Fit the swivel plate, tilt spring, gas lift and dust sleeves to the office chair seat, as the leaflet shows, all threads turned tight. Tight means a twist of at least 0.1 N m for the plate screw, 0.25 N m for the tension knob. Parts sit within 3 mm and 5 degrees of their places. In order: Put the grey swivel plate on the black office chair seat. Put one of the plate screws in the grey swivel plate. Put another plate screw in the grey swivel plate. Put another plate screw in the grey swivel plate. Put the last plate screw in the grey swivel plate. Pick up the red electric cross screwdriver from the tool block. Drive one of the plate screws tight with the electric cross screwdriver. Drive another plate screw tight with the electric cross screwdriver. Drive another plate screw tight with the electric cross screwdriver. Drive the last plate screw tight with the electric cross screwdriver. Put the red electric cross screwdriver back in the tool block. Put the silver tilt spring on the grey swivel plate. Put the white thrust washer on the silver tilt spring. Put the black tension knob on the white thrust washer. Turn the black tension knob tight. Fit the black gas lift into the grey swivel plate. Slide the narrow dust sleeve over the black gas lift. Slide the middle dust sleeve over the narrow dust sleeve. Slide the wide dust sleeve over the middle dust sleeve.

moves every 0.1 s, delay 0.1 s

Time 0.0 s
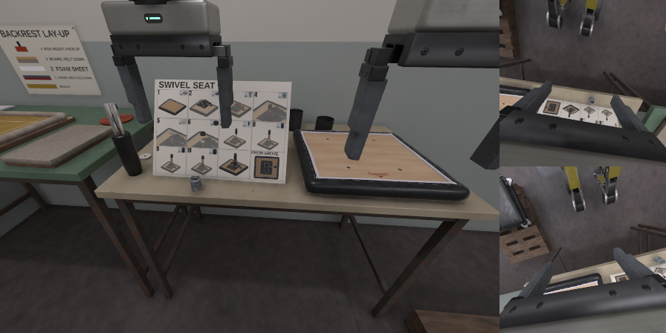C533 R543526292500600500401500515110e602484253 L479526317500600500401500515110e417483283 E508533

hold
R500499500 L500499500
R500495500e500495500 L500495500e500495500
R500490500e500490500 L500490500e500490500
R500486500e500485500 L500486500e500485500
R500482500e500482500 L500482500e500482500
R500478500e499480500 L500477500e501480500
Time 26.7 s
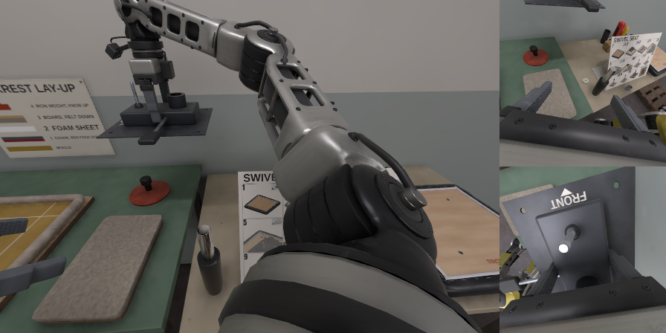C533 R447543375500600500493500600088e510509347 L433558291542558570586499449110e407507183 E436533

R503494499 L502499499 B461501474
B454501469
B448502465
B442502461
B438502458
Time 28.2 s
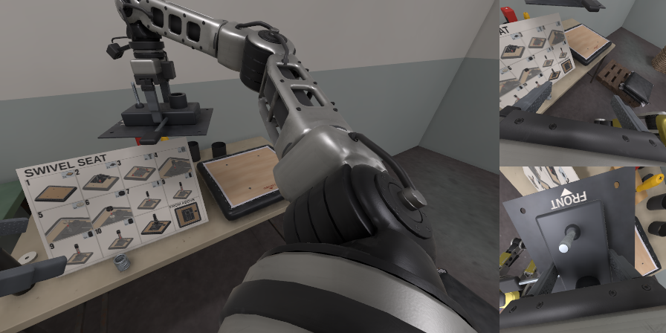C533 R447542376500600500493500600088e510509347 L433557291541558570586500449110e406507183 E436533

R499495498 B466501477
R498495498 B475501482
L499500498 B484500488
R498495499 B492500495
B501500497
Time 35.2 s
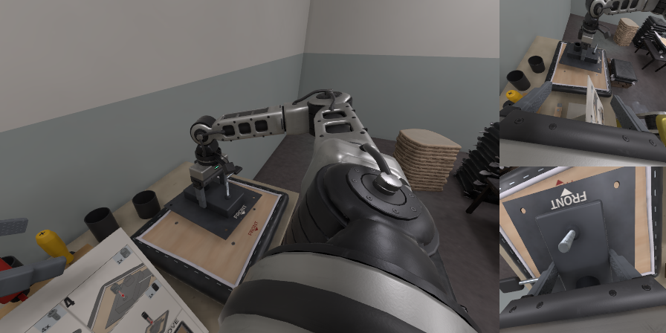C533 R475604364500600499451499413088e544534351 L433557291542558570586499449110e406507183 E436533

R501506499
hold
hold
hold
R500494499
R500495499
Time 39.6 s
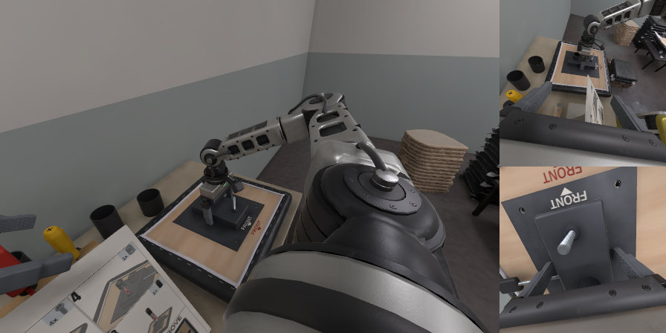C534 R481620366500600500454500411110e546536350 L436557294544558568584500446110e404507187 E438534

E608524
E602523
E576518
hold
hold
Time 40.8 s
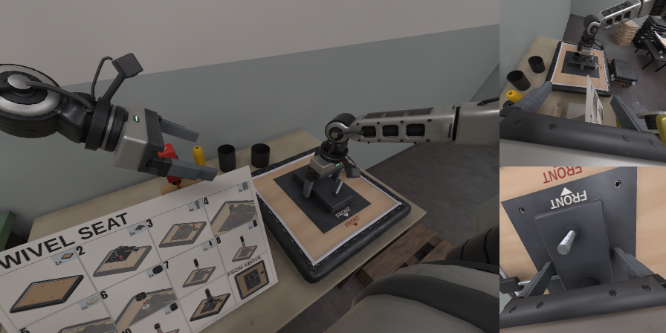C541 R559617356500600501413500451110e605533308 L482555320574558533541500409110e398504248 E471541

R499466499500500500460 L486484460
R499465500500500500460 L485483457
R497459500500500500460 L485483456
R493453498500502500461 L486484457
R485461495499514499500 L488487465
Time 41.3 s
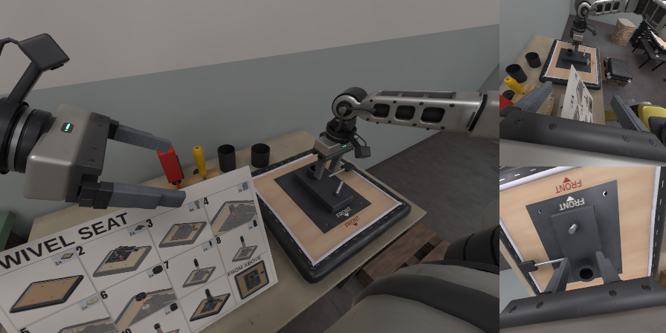C541 R558599356500600501413500451034e608531304 L475546300574558534542500409110e389499227 E471541

R477474493498527499500 L492491476
R471483493498533499500e486488514 L496496489
R468485492499533499500e484486516 L499499497
R467485491499533498500e482489517
R467486490498534499500e480489517
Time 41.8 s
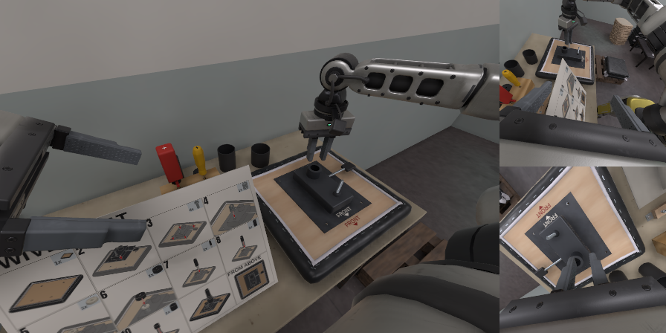C541 R546583352501600499400501495026e603526310 L471542289574558534541500409110e386499214 E471541

R467487490498534499500e480490516 L500500500
R467486490499533499500e479490515
R467488490499533499500e478489514
R467490491499534499500e477488513
R467493491499534500500
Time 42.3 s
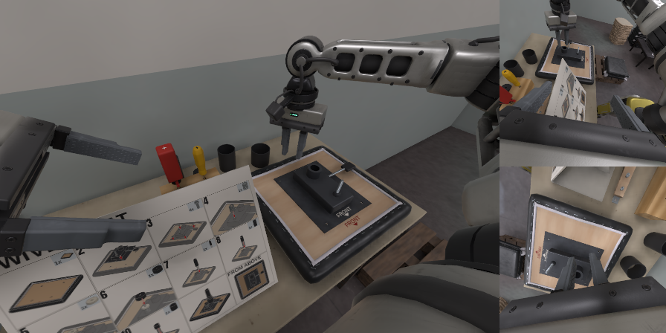C541 R527576347502600495417505555026e591520319 L471542289574558533541500409110e386499214 E471541

R467495490499534500500
R467498490499533499500
R467500491499533499500
R468503491499534498500
R469505491498534496500e469492509
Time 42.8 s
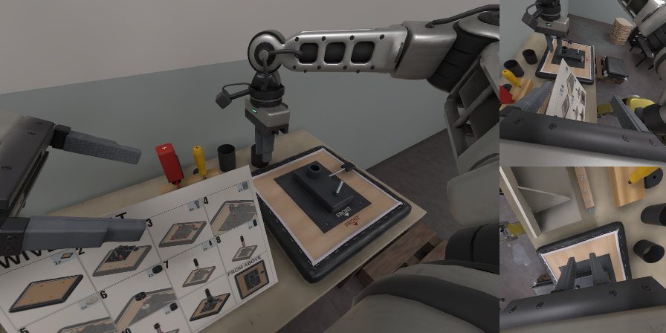C541 R509574342500600493466507594026e578515325 L471542289574558533541500409110e386499214 E471541

R469507491498533496500e468493508
R469509491499533496500e469494506
R469513491499533496500
R469515491500533496500
R469517491500533496500
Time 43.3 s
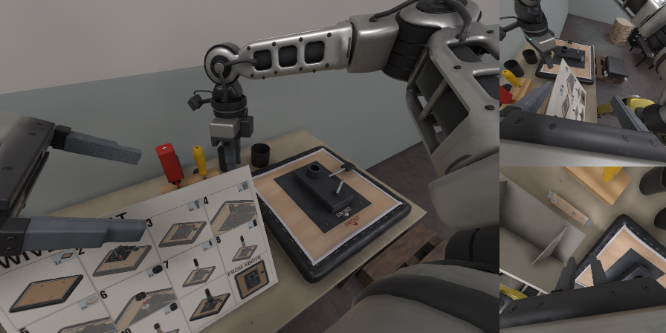C541 R491578337502599489529510595026e560512329 L471542289574558533541500409110e386499214 E471541

R469518491499533497500
R469519491499533497500
R470520491499533496500
R469520491499533496500
R469520491499534496500
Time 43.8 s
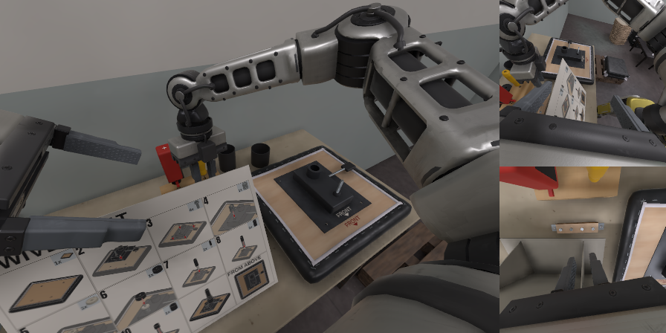C541 R474589332502599486580507559026e542515331 L471542289574558533541500409110e386499214 E471541

R470520491499534496500e470507495
R472521492499531497500e471508494
R478530494500524497500
R485539496500516498500
R492538498
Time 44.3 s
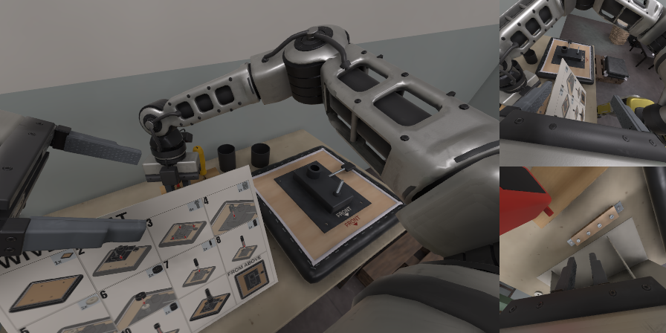C541 R459602328501599483600500505026e525521328 L471542289574558533541500409110e386499214 E471541

R498530499500502500500
R500516500
R500505500
hold
hold
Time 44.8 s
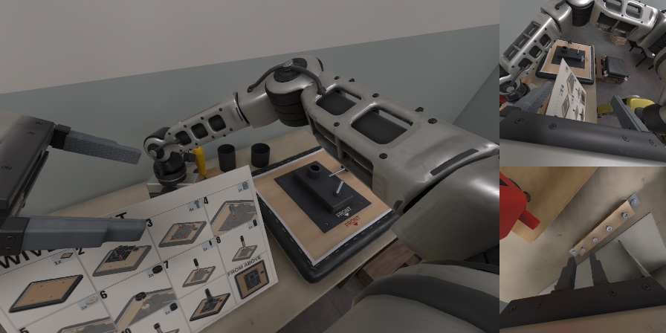C541 R457615327500599483600499498026e521529327 L471542289574558533541500409110e386499214 E471541

R500514497
R500527495
R501527495
R501518497
R500509498
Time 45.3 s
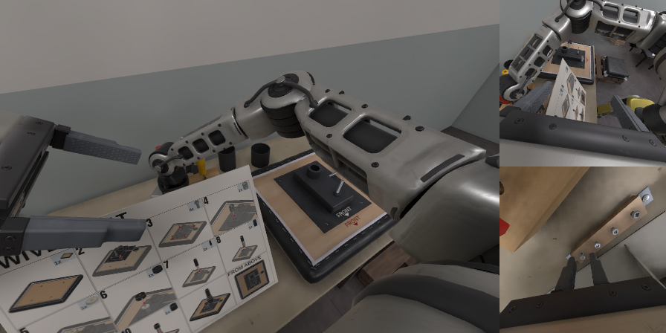C541 R457624325500598483600499498026e520534327 L471542289574558533541500409110e386499214 E471541

hold
hold
R500500500500500501474
hold
R500499501500500500500
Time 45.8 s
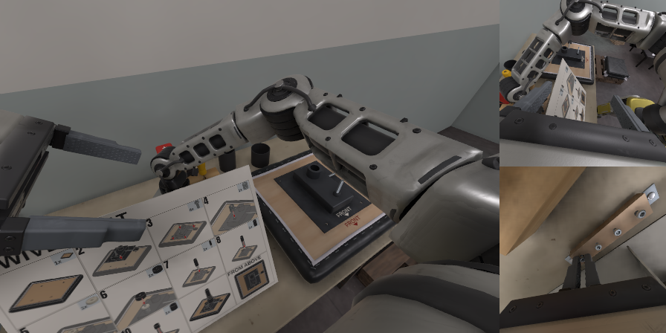C541 R457626325499598483600500498010e520536327 L471542289574558533541500409110e386499214 E471541

hold
R500500500
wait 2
R500493500
R501484500
R509474504500502500500
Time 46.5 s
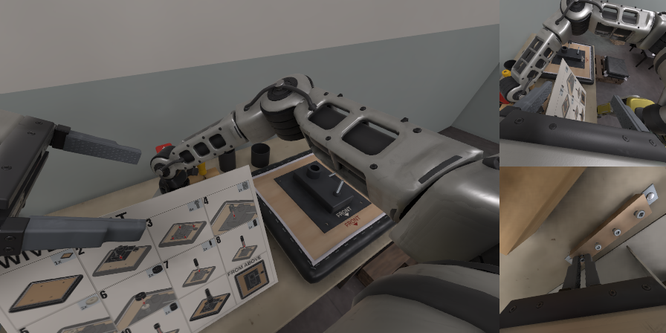C541 R457624325500598483600500498010e520535327 L471542289574558533541500409110e386499214 E471541

R521470507500503500500
R538478513500504500500
R552490518499504499500
R558495520499504499500e552486507
R559496519500504500500 Le502496500
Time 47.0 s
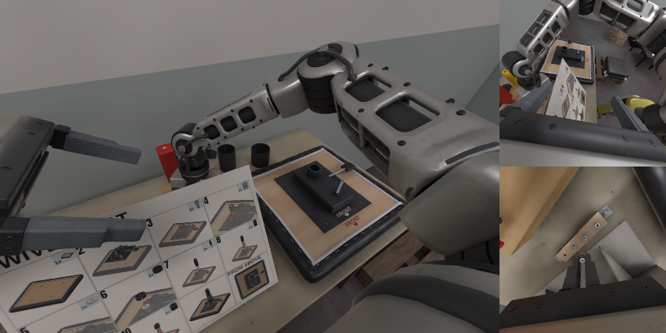C541 R473613330499599483600500493010e537525331 L471542289574558533541500409110e386499214 E471541

R559495515500504500500e558498500
R560496511500504499500e562503495
R561496505499504499500e563508489
R560495500500504500500e562509483
R560496494500504500500e562511476
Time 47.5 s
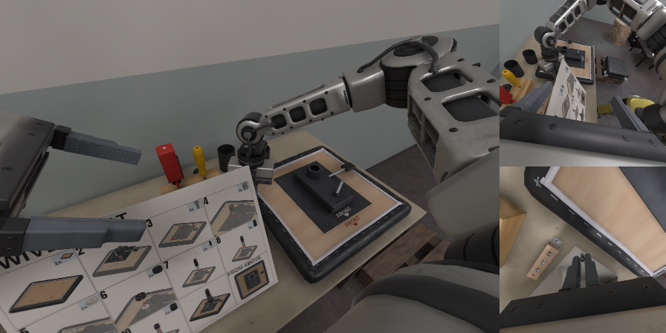C541 R506610337497598483599500485010e570524329 L471542289574558533541500409110e386498214 E471541

R560495488500504499500e560510469
R560496484499505499500
R558496481499504499500
R556496480500504499500
R552497481500504499500
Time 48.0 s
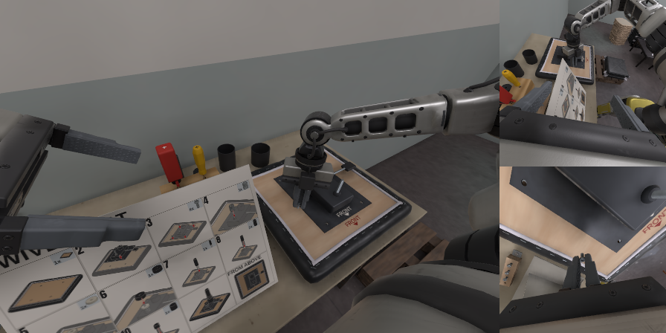C541 R539607330496598483597500477010e603529310 L471541289574558533541500409110e386498214 E471541

R536504487
R520511493499501500500
R508510498
hold
R500500500
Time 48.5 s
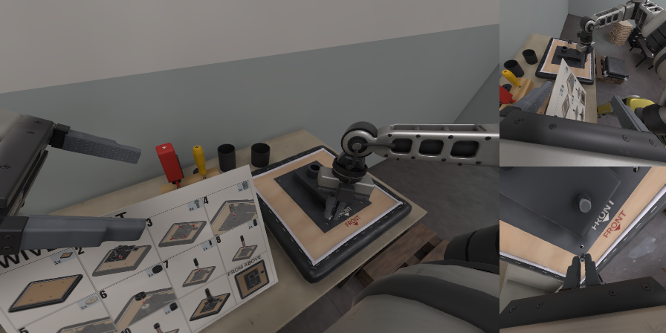C541 R555610324495598483596500473010e615535294 L471541289574558533541500409110e386498214 E471541

hold
R500501500
R499508500
R499515501
R500514501
R500511500
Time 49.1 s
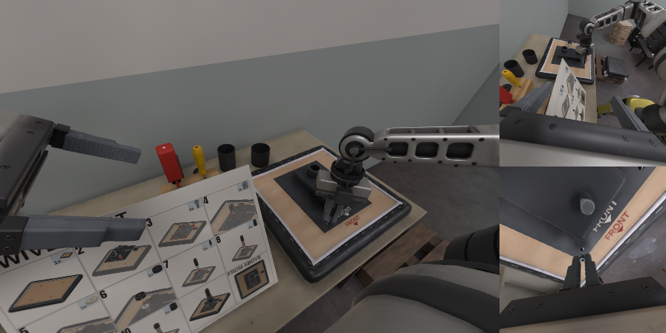C541 R555613324495598483596500473010e614535295 L471541289574558533541500409110e386498214 E471541

R500510500
R500509500
R500505500
hold
hold
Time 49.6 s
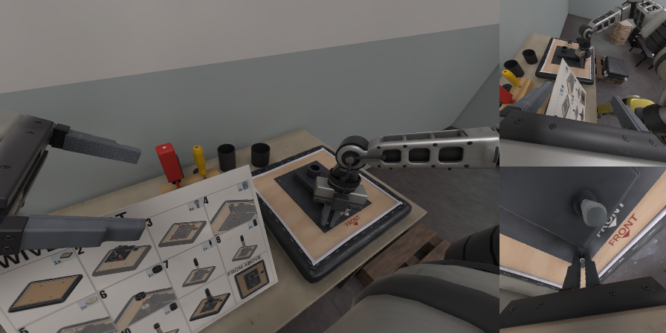C541 R555618324495598483596500473010e613535297 L471541289574558533541500409110e386498214 E471541

R500500500500500499516
hold
hold
hold
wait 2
R500494500
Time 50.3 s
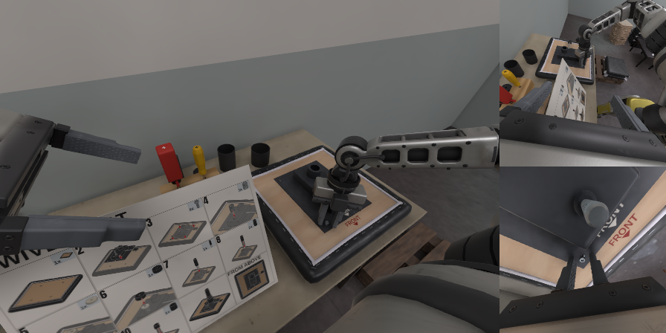C541 R555618324496598483596499473026e613534298 L471541289574558533541500409110e386498214 E471541

R499487501
R493478504
R483473508
R468483515
R456497521500500500500
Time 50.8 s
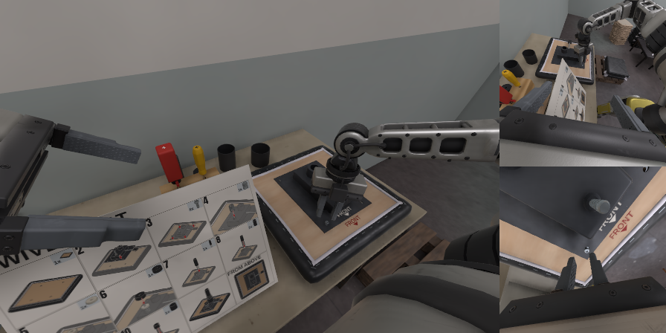C541 R551610326496598483596500473026e612534299 L471541289574558533541500409110e386498214 E471541

R450504523
R449504523
R448504520
R446504516
R445504510
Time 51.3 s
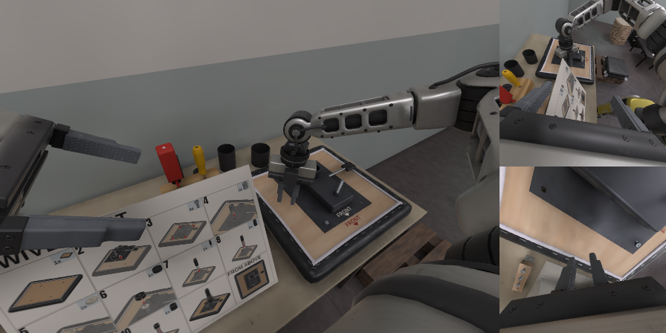C541 R525610338496598483596499473026e589529321 L471541289574558533541500409110e386498214 E471541

R445504505
R445504500
R445504495
R446504489
R447503486
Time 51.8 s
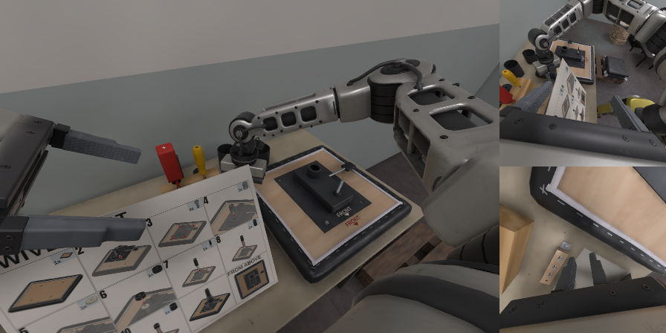C541 R494612340496598483596499473026e561531332 L471541289574558533541500409110e386498214 E471541

R449503485
R452503485
R462503488
R474502492
R488501497
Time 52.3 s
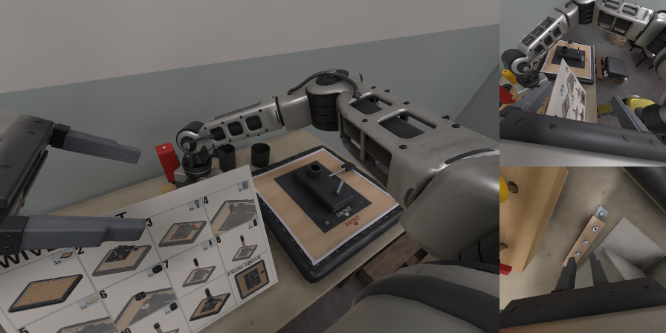C541 R468614332496598483596499473026e537535332 L471542289574558533541500409110e386498214 E471541

R497500499
hold
hold
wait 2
R500514498
R500528495
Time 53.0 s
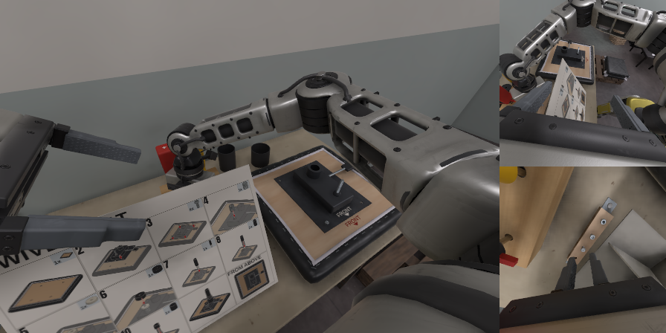C541 R465614331496598483596500473026e534535331 L471541289574558533541500409110e386498214 E471541

R500528495
R499518497
R500508499
hold
R500500500
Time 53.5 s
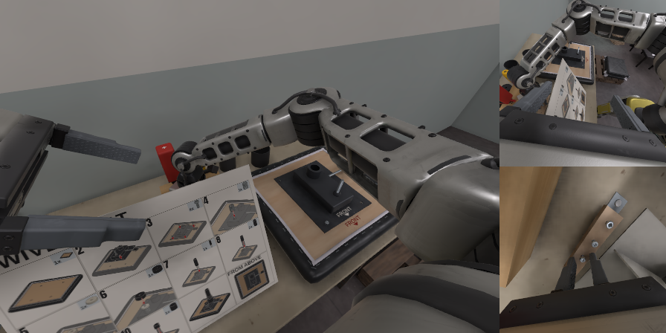C541 R465625329496598483596500473026e532542330 L471541289574558533541500409110e386498214 E471541

R500500500500500500474
hold
hold
hold
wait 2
R500484500e502488502
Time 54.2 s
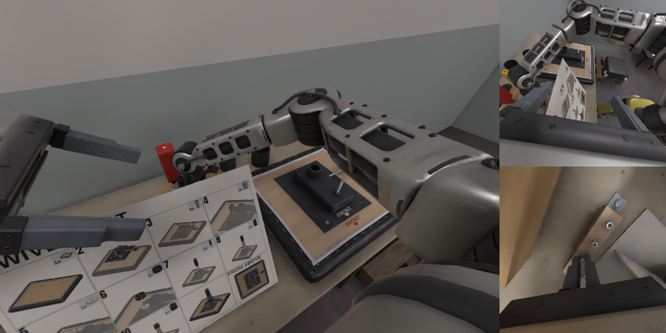C541 R465625329496598483596500473010e532542330 L471541289574558533541500409110e386498214 E471541

R501467501e507476503
R506455504
R514452508
R529460517
R541469524
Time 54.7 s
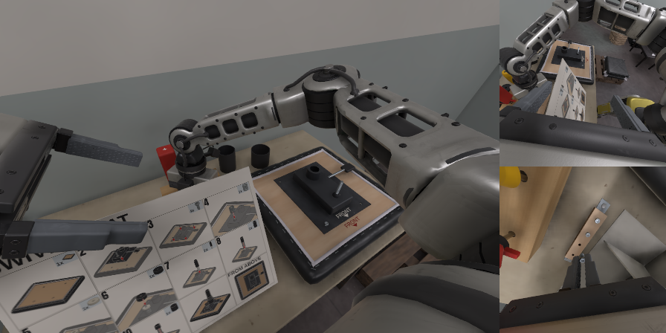C541 R468609331495599484596500473010e538532332 L471543289574558533541500409110e386499215 E471541

R546474527
R547475527
R547476527
R548477527
R550479525
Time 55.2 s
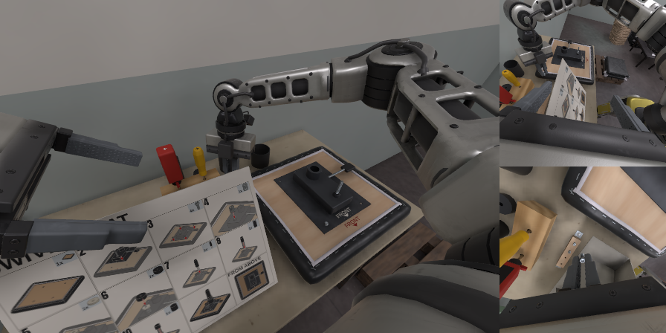C541 R492593345495598483596500473010e562524331 L471543289574558533541500409110e386499214 E471541

R552481522
R554484518
R556488513
R558493507
R559497502
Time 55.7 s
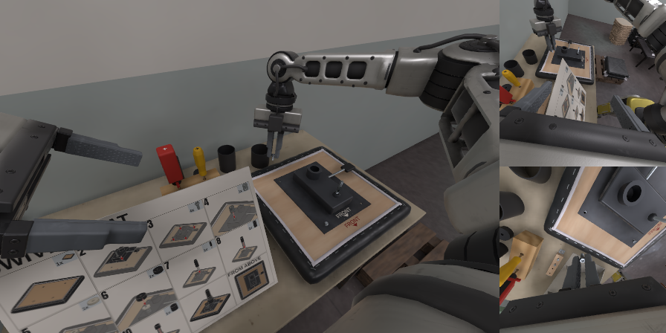C541 R522584356495598483596500473010e583523324 L471543289574558533541500409110e386499214 E471541

R559501496
R558505492
R557509488
R556512484
R556513482e530517462
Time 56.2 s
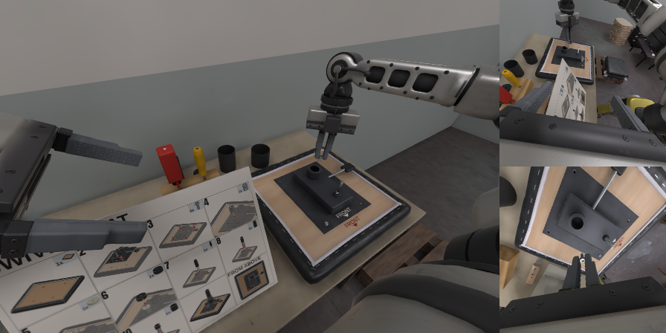C541 R554585353495598483596500473010e605529308 L471543289574558533541500409110e386499214 E471541

R555513483e526518462
R553516484e520517463
R549522485e516514466
R532534489e509509479
R515544495
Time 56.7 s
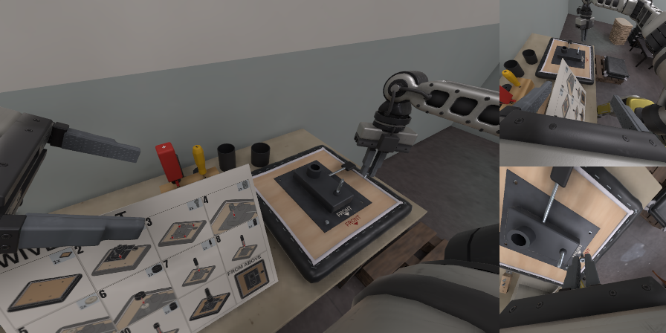C541 R584593344495598483596500473010e618536288 L471541289574558533541500409110e386498214 E471541

R505540499
R501528500
R500514500
hold
hold
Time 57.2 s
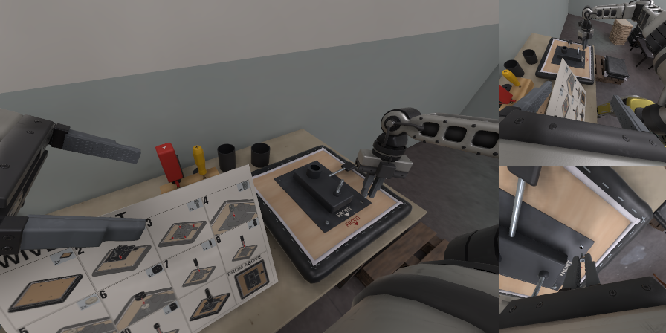C541 R588610342496598483596500473010e618536288 L471541289574558533541500409110e386498214 E471541

R500500500
R500501500
R500508500
R501514501
R501513501
R501510500
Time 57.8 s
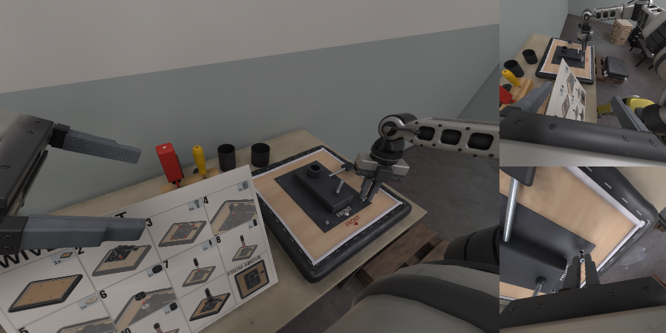C541 R588614343496598483596499473010e617536289 L471541289574558533541500409110e386498214 E471541

R500510500
R500509500
R500507500
hold
hold
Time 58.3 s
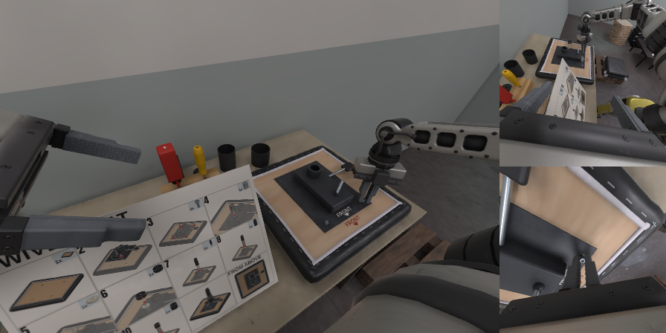C541 R588617343496598483596499473010e617536291 L471542289574558533541500409110e386498215 E471541

R501499500
R501490500
R500484500
R499483500
R500490500
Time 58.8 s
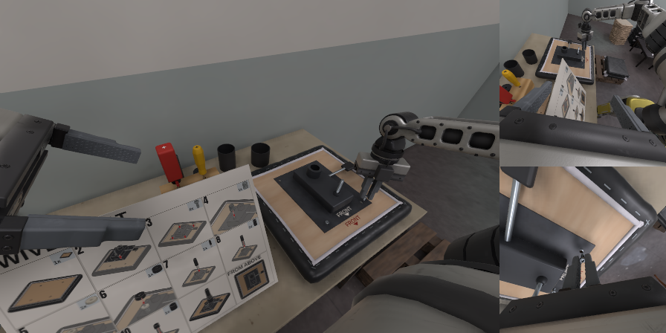C541 R588612343496599483596500473010e617536289 L471541289574558533541500409110e386498214 E471541

hold
R500499500
hold
R500501500
R499508500
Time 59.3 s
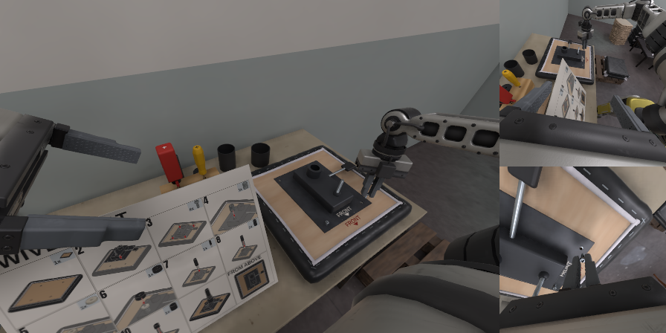C541 R588610343496598483596500473010e618536288 L471541289574558533541500409110e386498214 E471541

R497514500
R498513500
R500510500
R500510500
R500509500
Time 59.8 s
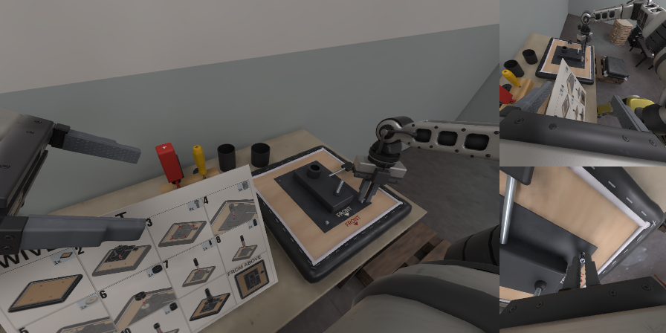C541 R587616343496598483596500473010e617535290 L471541289574558533541500409110e386498214 E471541

R500505500
hold
hold
R500500500500500500516
hold
hold
